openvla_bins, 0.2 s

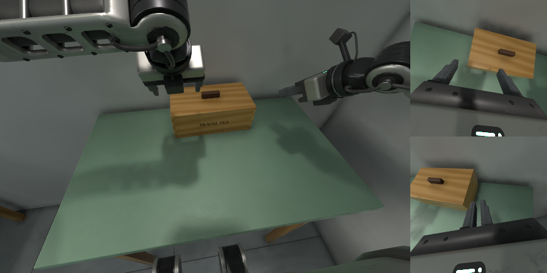R 227 -126 454, -39 -7 92, 86 -38 33, 10. L -68 -116 387, -9 11 99, 99 -12 10, 89. Base. Head -9 49. Camera 416, 0 -66 -75

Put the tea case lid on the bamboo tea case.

128 128 128 128 128 128 23 119 134 118 128 128 128 206 128 128 128 128 128
